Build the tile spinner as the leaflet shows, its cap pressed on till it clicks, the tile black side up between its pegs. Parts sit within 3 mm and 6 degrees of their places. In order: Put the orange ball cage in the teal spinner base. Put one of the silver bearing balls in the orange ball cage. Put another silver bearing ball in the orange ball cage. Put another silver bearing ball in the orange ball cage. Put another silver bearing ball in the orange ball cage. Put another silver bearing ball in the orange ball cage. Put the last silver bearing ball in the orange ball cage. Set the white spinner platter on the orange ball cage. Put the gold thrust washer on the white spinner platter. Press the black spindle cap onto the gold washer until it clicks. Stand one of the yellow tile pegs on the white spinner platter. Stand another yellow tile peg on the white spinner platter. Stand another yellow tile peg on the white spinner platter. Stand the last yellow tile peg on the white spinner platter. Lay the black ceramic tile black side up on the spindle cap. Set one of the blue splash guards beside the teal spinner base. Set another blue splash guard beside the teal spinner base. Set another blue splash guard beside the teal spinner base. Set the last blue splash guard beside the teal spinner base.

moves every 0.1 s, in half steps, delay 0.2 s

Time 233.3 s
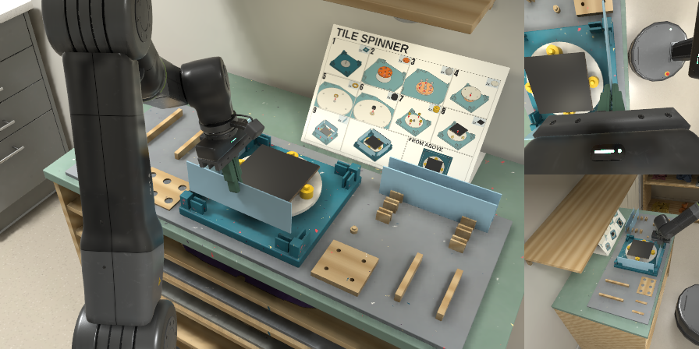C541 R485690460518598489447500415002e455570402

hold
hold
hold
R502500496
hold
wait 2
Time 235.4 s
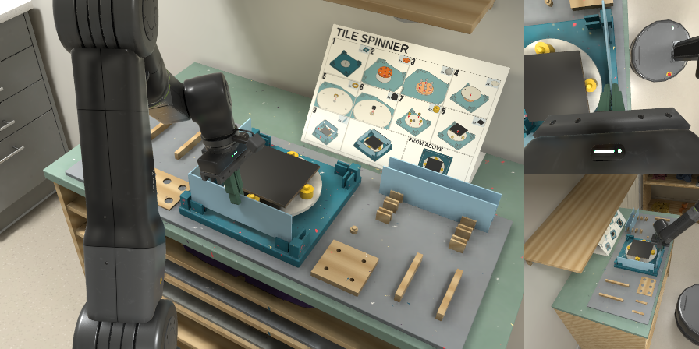C541 R485697460518598489447500415002e455572407

R499518498
R499522498
R501520497500500500520
R501512497
hold
hold
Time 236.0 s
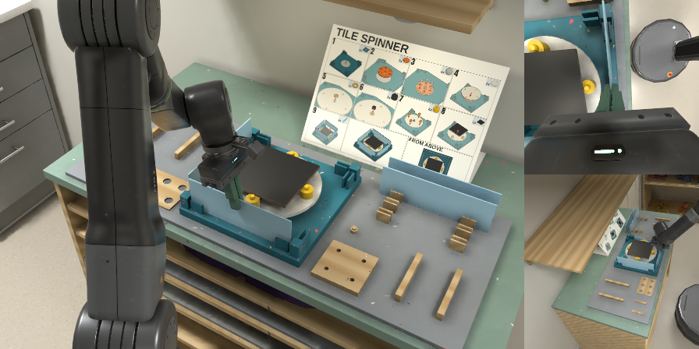C541 R485701460518598489447500415002e455574410

hold
hold
hold
hold
hold
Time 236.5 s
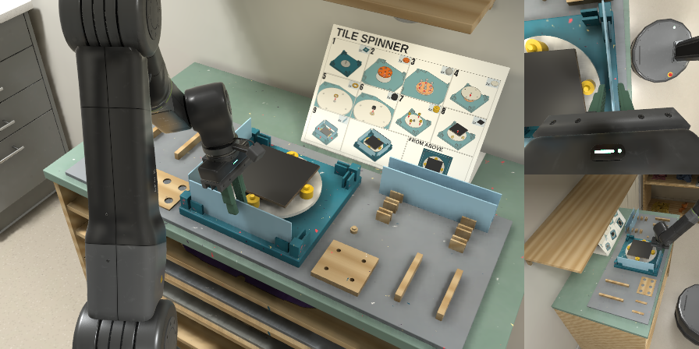C541 R485702460518598489447500415022e455574411

R499476498
R506454499
R536448502
R570458508
R596476514
R607492517
R613500515
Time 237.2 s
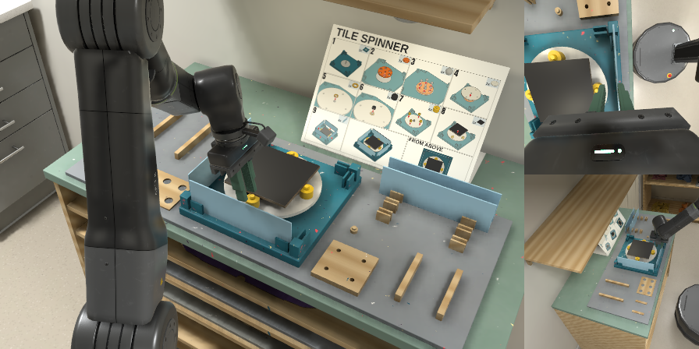C541 R495692462518598489447500415022e460572406

R613500515
R614500517
R614500517
R613500515
R611498516
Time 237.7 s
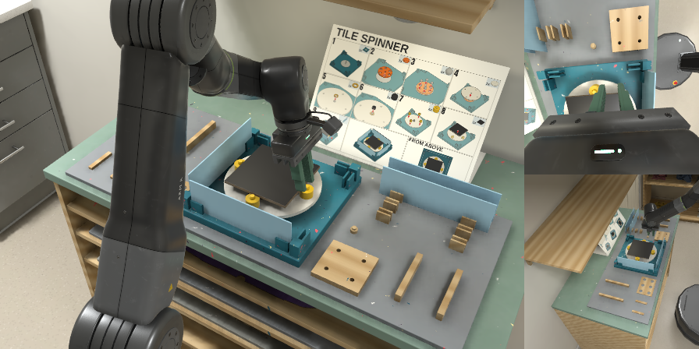C541 R525692467517598489447500415022e475578414

R610498515
R611498516
R611500516
R611500516
R610498515
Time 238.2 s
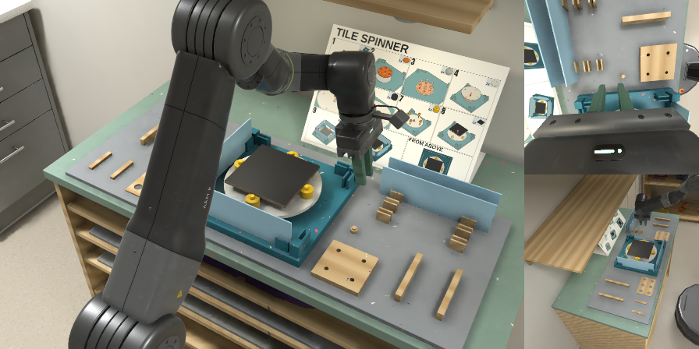C541 R555691471517598489447500415022e491589421

R610498515
R606504515
R593512513500500500500
R556520509
R520526502
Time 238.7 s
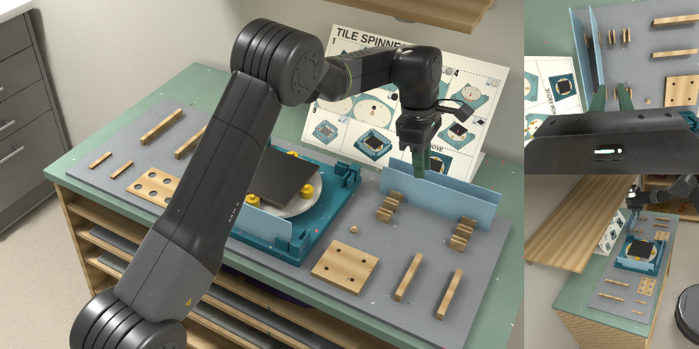C541 R585692476517598489447500415022e508605428

R500518500
hold
hold
hold
hold
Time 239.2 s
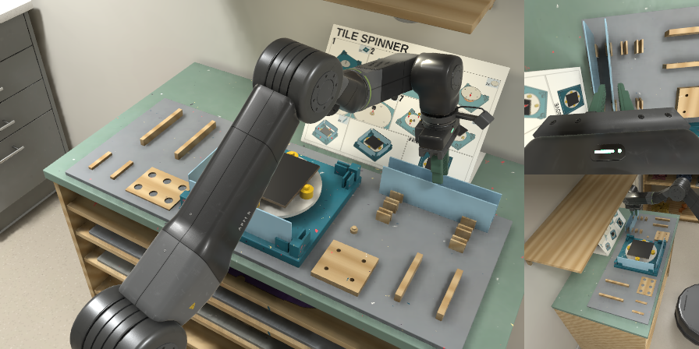C541 R590697476517598489447500415022e511609429

hold
R496498500
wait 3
R497508499
R497522499
R497536499
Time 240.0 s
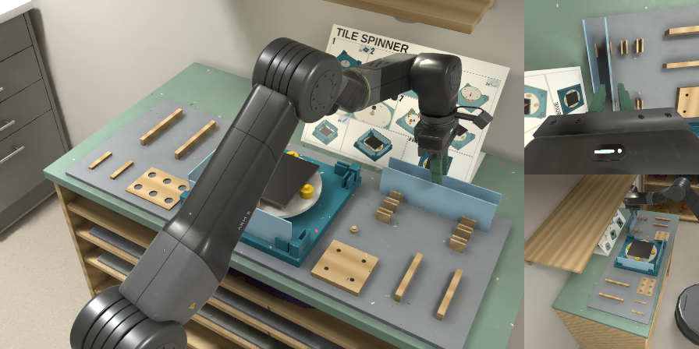C541 R590697477517598489447500415022e511609429

R497540499
R497532499
R497522499
R497510499
hold
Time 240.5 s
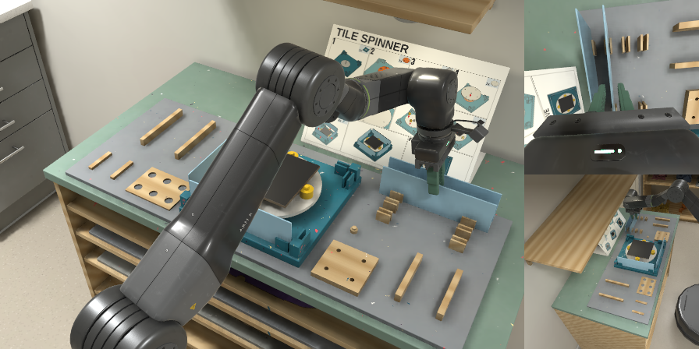C541 R589706477517598489447500415022e512612431

hold
R497498499500500500478
hold
hold
hold
hold
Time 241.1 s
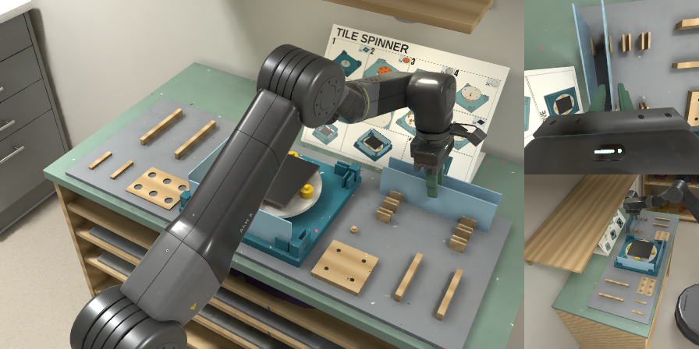C541 R589707477517598489447499415009e512612431

hold
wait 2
R499480498
R497456499
R492428502
R482414508
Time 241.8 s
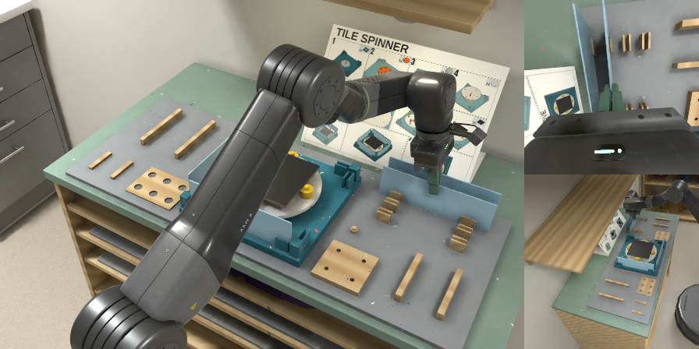C541 R589704477517598489447500415002e511611430

R454432524
R426462540
R411488549
R409494550
R410498552
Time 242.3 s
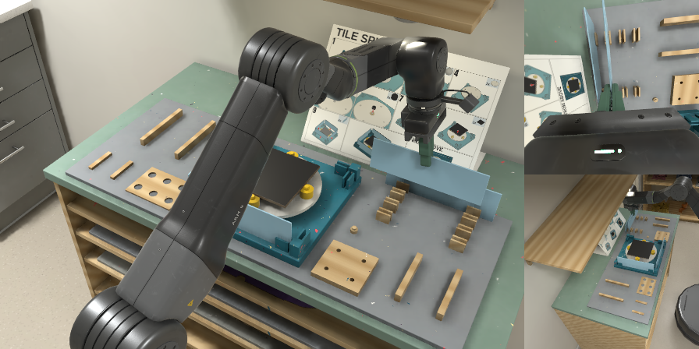C541 R578689483517598489447500415002e502603431

R410498552
R409500550
R409498550
R409498550
R411498549
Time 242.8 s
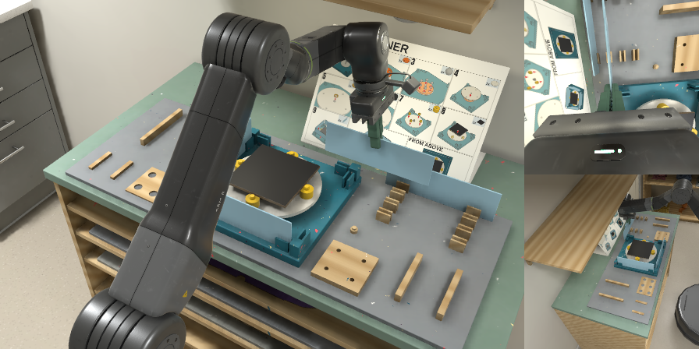C541 R554690498517598489447499415002e489601436

R411498549
R412498551
R414498547
R425500541
R447502528
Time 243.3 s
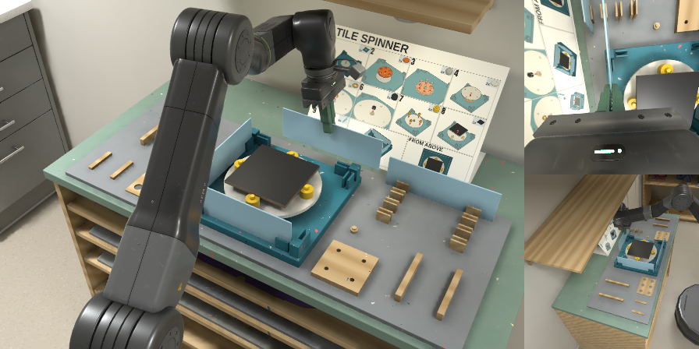C541 R530689512517598489447499415002e477602442

R471504514
R489504504
hold
R499498498
hold
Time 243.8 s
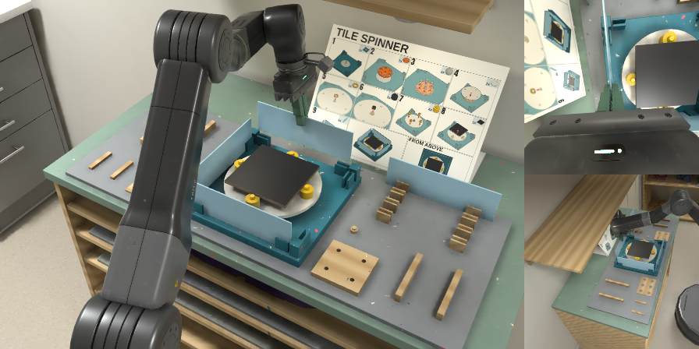C541 R520691518517598489447499415002e473603445

hold
hold
R501498497
hold
R502498496
R504498495
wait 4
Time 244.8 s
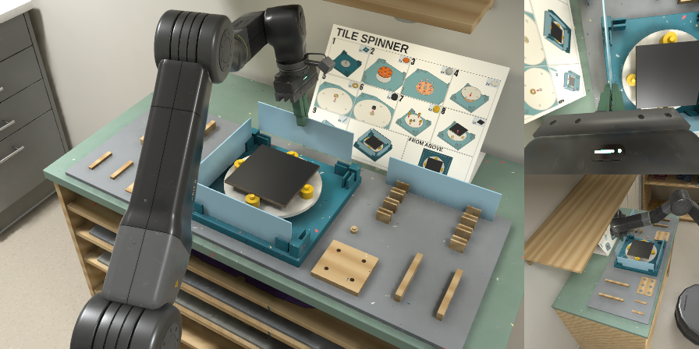C541 R521691517517598489447499415002e473603445

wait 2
R496506498
R495514499
R497518499
R499518498
R501516497
R499512498
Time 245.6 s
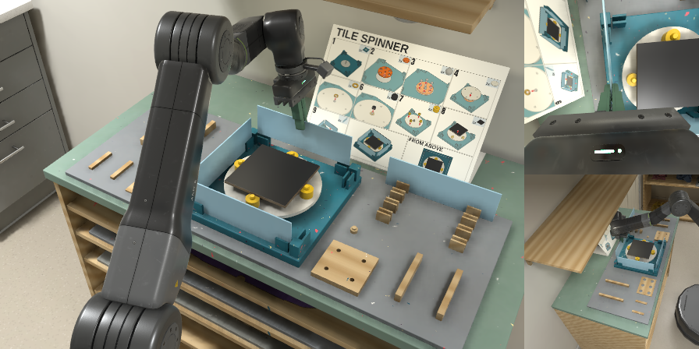C541 R520694518517598489447499415002e473604446

R499506498
hold
R501498497
hold
R501500497
R501508497
R501518497
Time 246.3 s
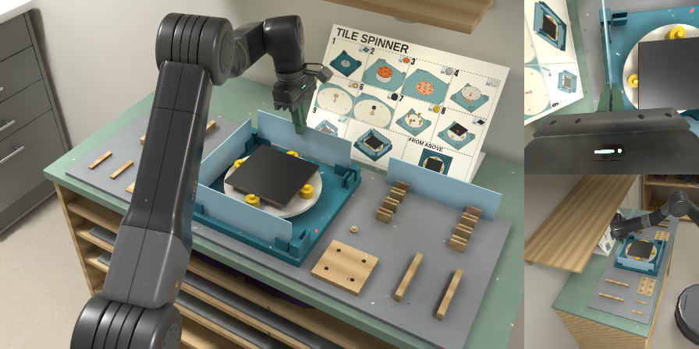C541 R520696518517598489447499415002e473605446

R499522498
R498520497500500500520
hold
R501502497
hold
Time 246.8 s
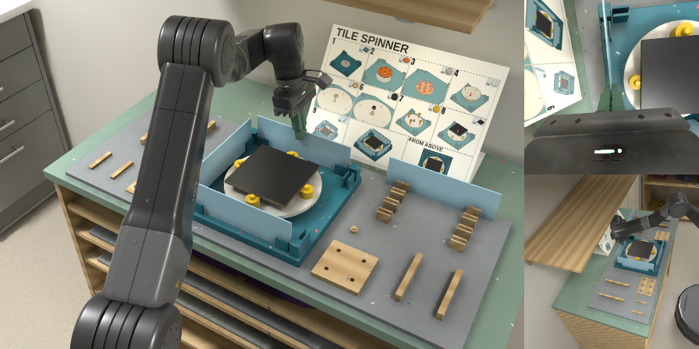C541 R520701518517598489447499415002e474607447

hold
hold
hold
hold
R499476498
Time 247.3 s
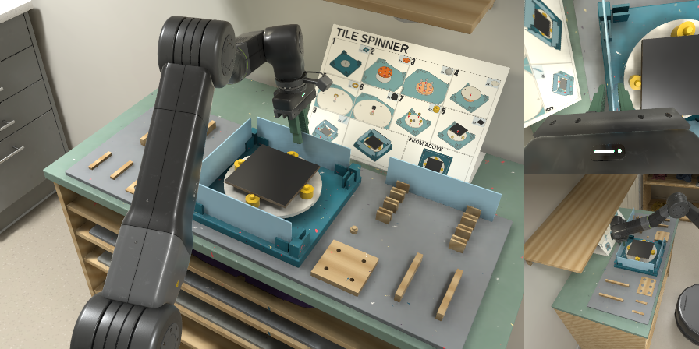C541 R520701518517598489447499415022e474607447

R504454495
R531446482501500497500
R565458469
R592476458498500497500
R600490453
R604496451498500497500
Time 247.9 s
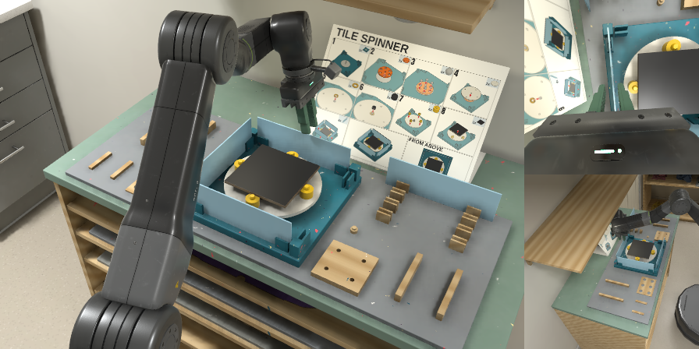C541 R529692514519598489447500415022e479603443

R604498451497500495500
R604498451497500495500
R604498451498500497500
R604498451498500497500
R604498451497500495500
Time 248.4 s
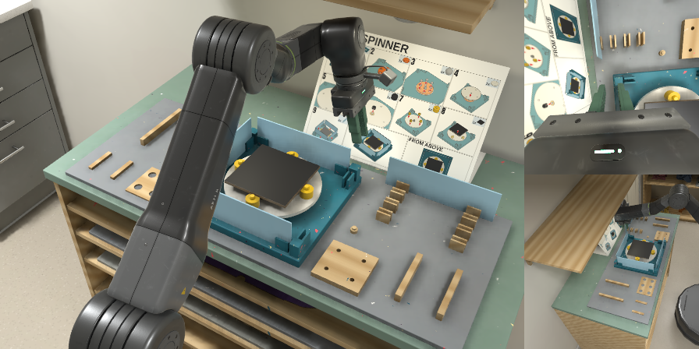C541 R557691501522597486447500415022e493606439

R605498453499500494500
R602498452499500494500
R597504455
R585512460498500497500
R552522474
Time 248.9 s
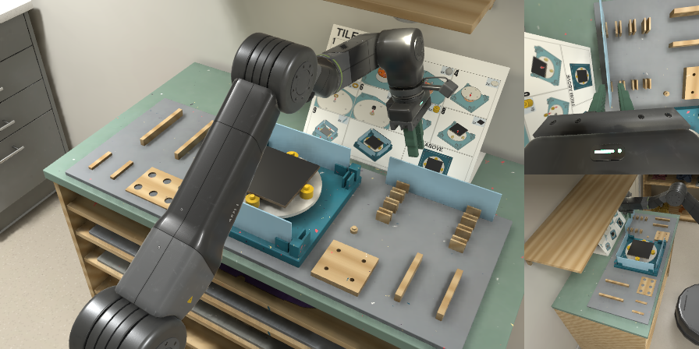C541 R585691489525596485447500415022e507613436

R519526489
R499518498
hold
hold
hold
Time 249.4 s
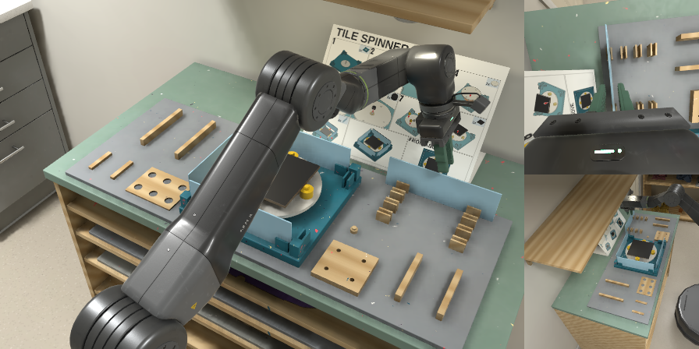C541 R595697484526595484447500415022e511617436

hold
hold
R497498502
hold
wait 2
R497510499
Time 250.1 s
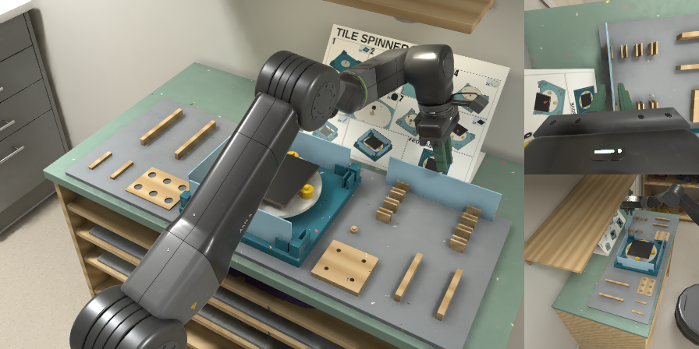C541 R594696485526595484447500415022e511617436

R497524499
R497536499
R499540498
R500534500
R500524500
R497512499
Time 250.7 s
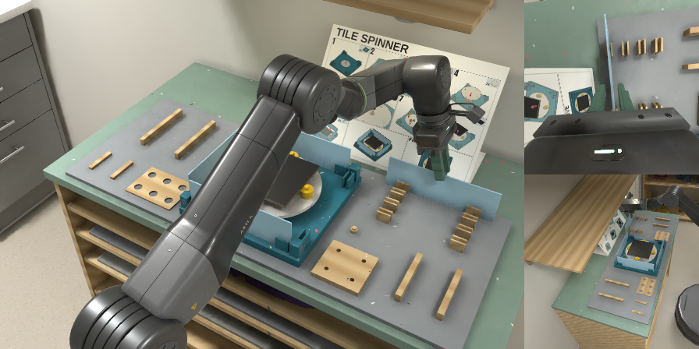C541 R594705485526595484447500415022e512621437

hold
hold
R499496498500500500478
hold
hold
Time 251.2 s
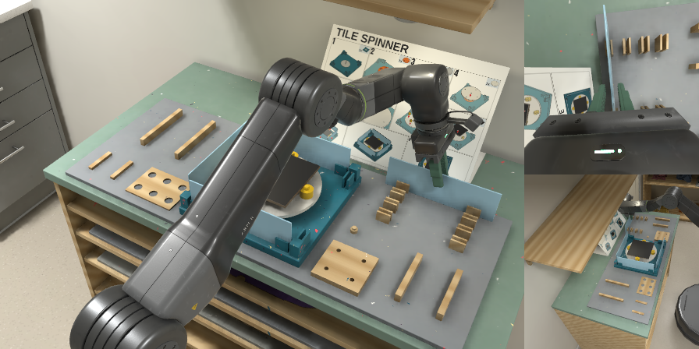C541 R594707485526595484447500415022e513621438

hold
hold
hold
hold
hold
R497476499
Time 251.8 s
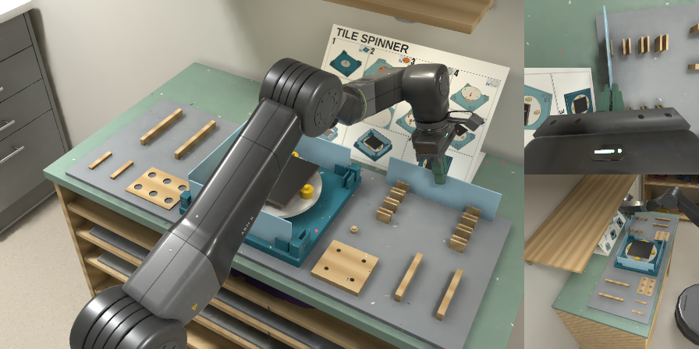C541 R594707485526595484447500415002e513621438

R497452499
R489426497502492499500
R478418494500484500500
R462434490500474500500
R452466489500468500500
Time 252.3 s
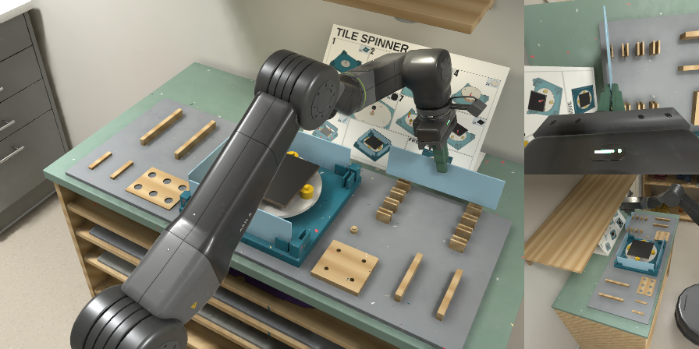C541 R592694485527595486452500412002e509613434

R446486487500464500500
R446494487500462500500
R445498485500462500500
R445498485500462500500
R445498488498462501500
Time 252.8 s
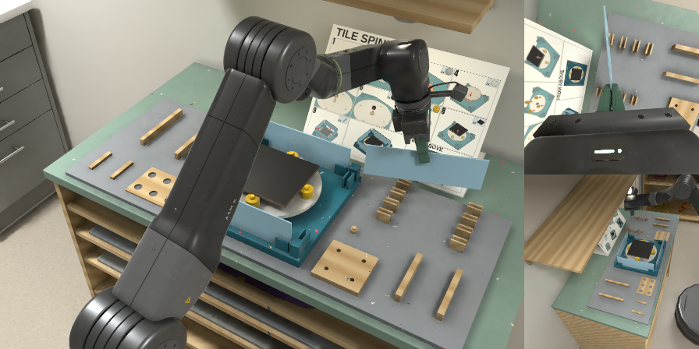C541 R579689482531595495484501401002e499597427

R445498488498462501500
R445498488500462500500
R445498485500462500500
R445498485500462500500
R444498486500460500500
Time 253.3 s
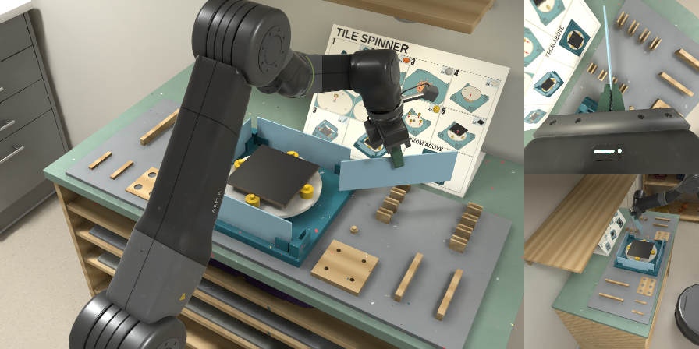C541 R565689479531595506519500402002e490587419

R444498486500460500500
R445498485500462500500
R446500487499462503500
R444498486499462503500
R444498486500462500500
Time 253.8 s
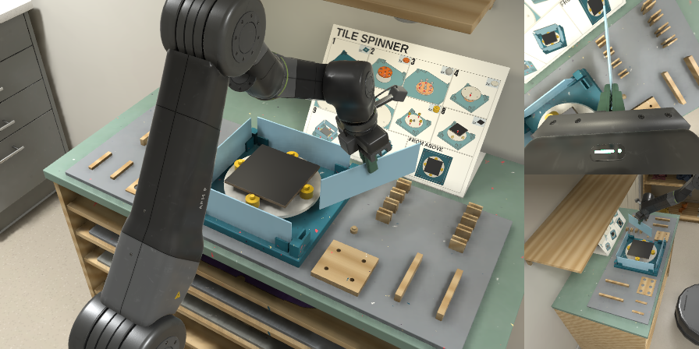C541 R550690475526595516553500415002e483580412

R444498486500462500500
R444498486500462500500
R446498487500464500500
R455502487500470500500
R469506490500478500500
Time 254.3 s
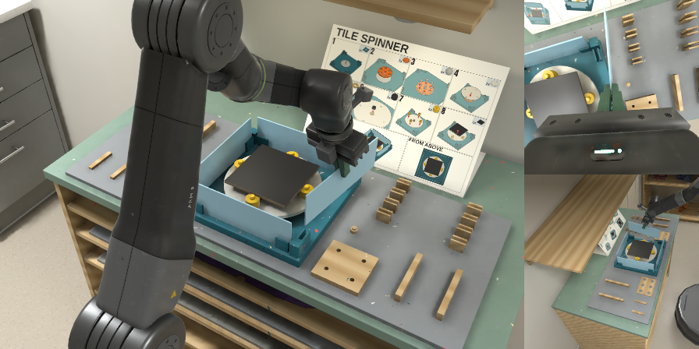C541 R536690472519595524579500439002e476574406

R483504494
R492500498498496501500
hold
hold
hold
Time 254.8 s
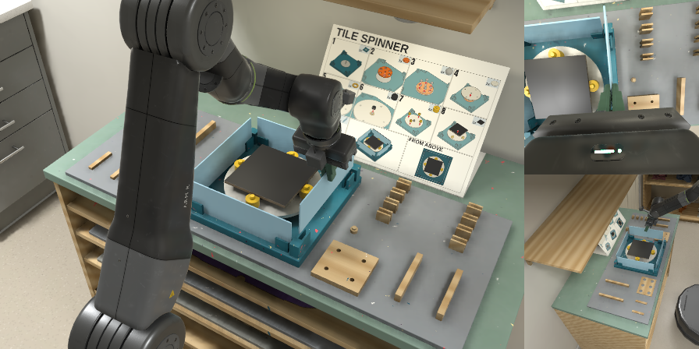C541 R531691471516595526585500447002e475574405

hold
hold
R501498497502500499500
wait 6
R500506496
R500514496
R498518497
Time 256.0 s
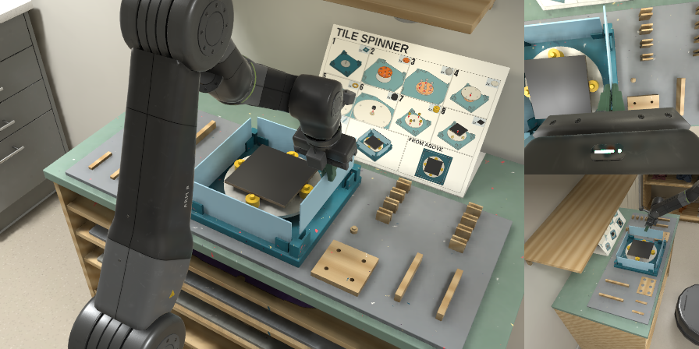C541 R531691471517595526585500447002e475574405

R499518498
R499518498
R499514498
hold
hold
